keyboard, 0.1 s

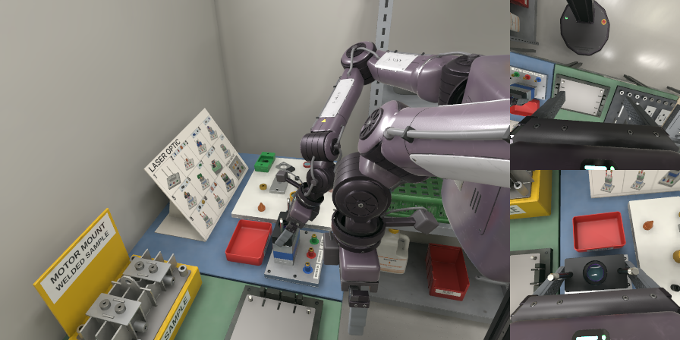R 21 684 723, -48 87 14, 29 0 96, 110. L 108 479 349, 0 100 0, -12 0 -99, 110. Base. Camera 782, -5 56 83, 100 9 0

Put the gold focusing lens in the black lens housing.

R> d7 r1 s2
